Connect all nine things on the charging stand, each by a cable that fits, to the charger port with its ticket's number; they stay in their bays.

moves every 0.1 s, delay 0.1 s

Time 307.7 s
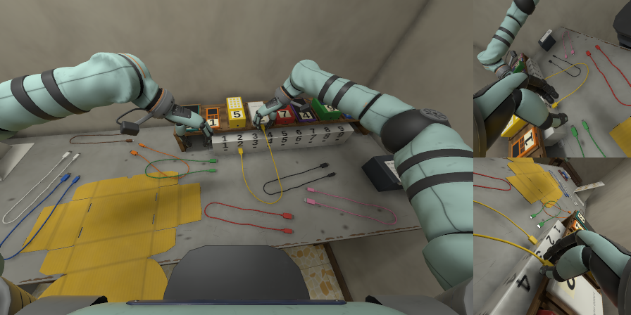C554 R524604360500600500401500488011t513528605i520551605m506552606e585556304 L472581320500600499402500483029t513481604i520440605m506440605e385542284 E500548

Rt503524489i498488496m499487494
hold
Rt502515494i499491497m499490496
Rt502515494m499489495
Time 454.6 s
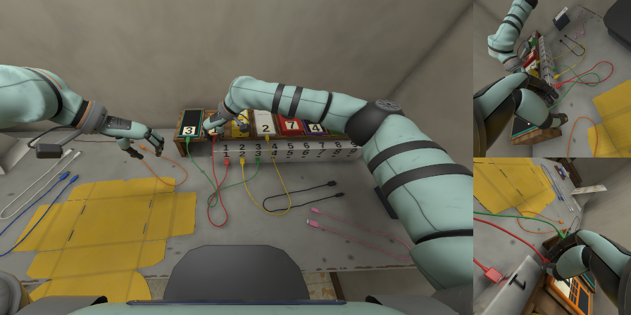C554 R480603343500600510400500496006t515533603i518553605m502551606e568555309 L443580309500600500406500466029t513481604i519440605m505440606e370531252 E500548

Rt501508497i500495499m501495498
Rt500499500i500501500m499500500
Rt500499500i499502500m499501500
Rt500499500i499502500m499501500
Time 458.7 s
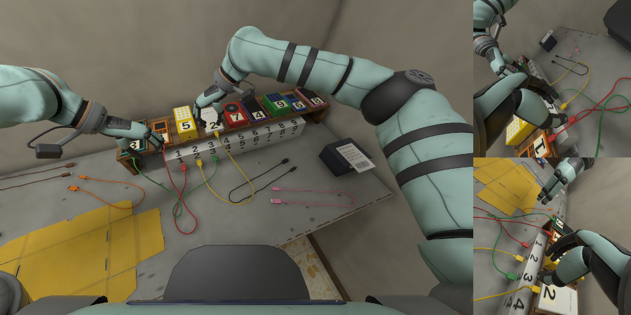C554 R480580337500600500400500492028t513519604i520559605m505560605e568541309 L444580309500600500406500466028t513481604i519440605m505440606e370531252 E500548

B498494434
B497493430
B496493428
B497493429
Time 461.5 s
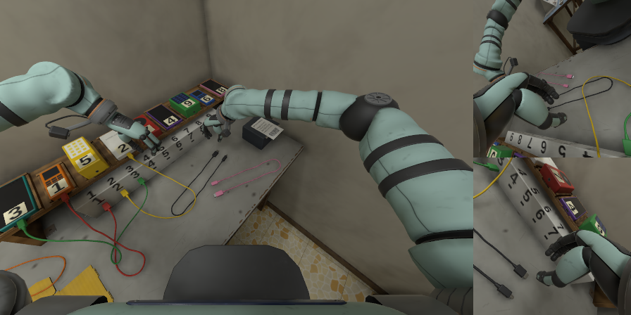C554 R478613351501600500413501549030t513518604i520560605m505561605e563552309 L435589319500600500401500510026t512480604i520441605m505441605e372541263 E500548

hold
hold
L501498499
hold
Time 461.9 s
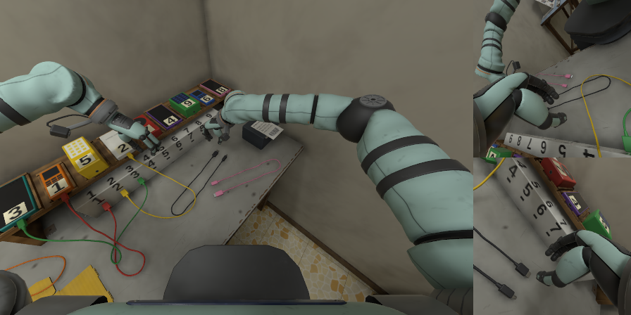C554 R477614351501600500413501549030t513518604i520560605m505561605e562552309 L435589319500600500401500511026t512480604i520441605m505441605e372541264 E500548

hold
R502499499 L502498500
L502498500
hold
hold
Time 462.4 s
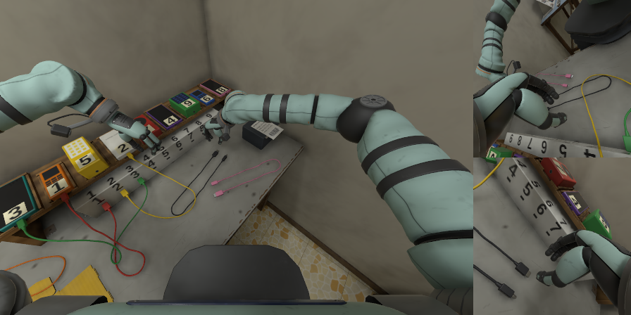C554 R478614351501600500413501549030t513518604i520560605m505561605e562552309 L435589319500600500401500511026t512480604i520441605m505441605e373541264 E500548

R500505497
R499513495500500501500
R499518493
R498521492
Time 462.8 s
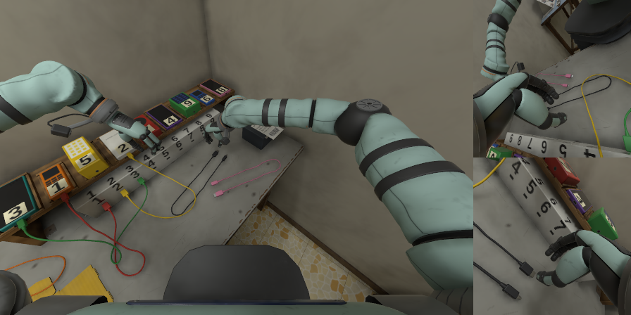C554 R477619350500600500413500549030t513518604i520560605m505561605e562556309 L435589319500600500401500511026t512480604i520441605m505441605e373541264 E500548

R498520493500499500500
R499517495
R500513496
R500510497
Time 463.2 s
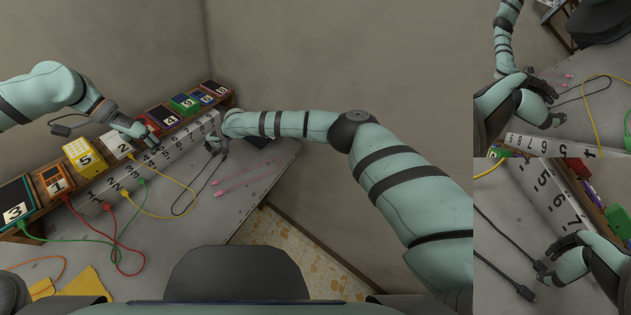C554 R476628348500600500412500548030t513518604i520560605m505561605e560561308 L435589319500600500401500511026t512480604i520441605m505441605e373541264 E500548

R501507498
R501505499
hold
hold
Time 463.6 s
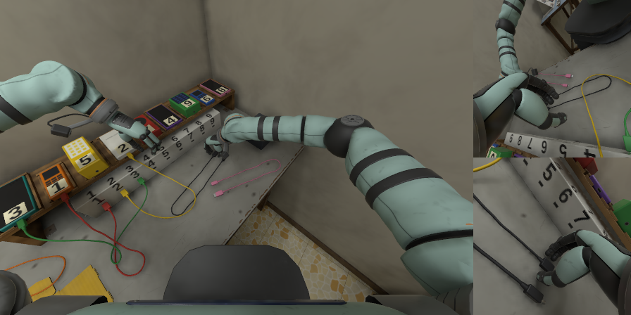C554 R476631348500600500412500548030t513518604i520560605m505561605e560563308 L435589319500600500401500511026t512480604i520441605m505441605e373541264 E500548

hold
Rt500505500i500494500m500495500
hold
Ri500494500m500495500
Rt500504500i500494500m500495500
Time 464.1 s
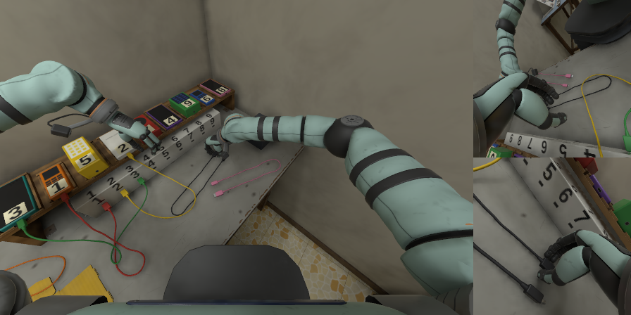C554 R476631348500600500412500548021t513522604i520555606m505557605e560563308 L435589319500600500401500511026t512480604i520441605m505441605e373541264 E500548

Rt500504500i500494500m500495500
Ri500494500m500495500
Rt500499500i500498500m500495500
Rt500503499i499496499m500498499
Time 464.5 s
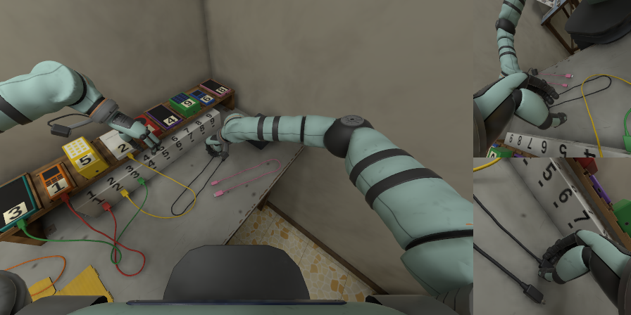C554 R476631348500600500412500548014t513524605i521551606m505552606e560563308 L435589319500600500401500511026t512480604i520441605m505441605e373541264 E500548

Rt501513496i498493497m500496497
Rt502521493i498490496m500493496
Rt502523492i498489496m500492496
Rt502521492
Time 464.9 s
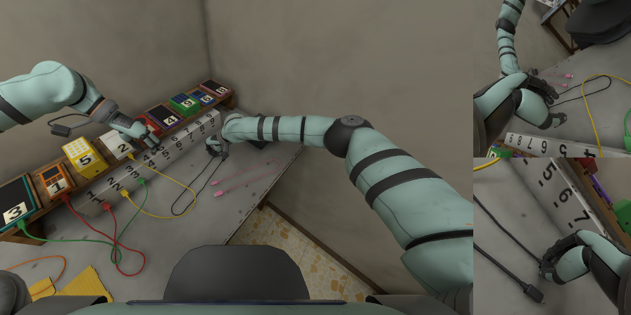C554 R476631348500600500412500548012t513525604i520549605m506550605e560563308 L435589319500600500401500511026t512480604i520441605m505441605e373541264 E500548

hold
Rm499491496
Rt503520493
R501492499 L507500502500502500500
